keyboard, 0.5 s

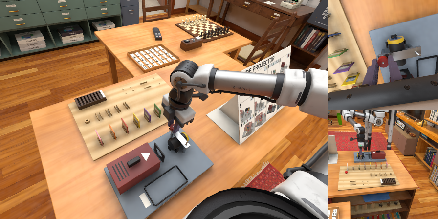R 76 478 347, -1 100 0, 58 0 -82, 22. Base. Camera 578, 7 75 66, 100 -9 0

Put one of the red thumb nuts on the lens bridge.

> e56 x10
